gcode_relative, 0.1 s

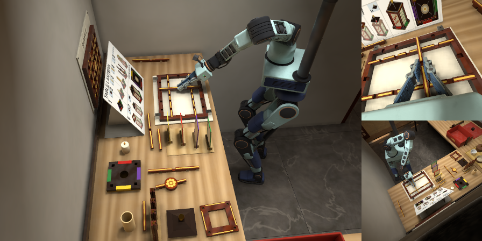R 512 197 41, 71 27 -65, 34 -94 -1, 11. Base. Camera 203 1422 1173, 16 -65 -74, -97 -24 0

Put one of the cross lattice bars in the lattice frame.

G91 G1 X1.0 Y0.1 Z-1.3 A0.0 B0.0 C0.0 S0.0
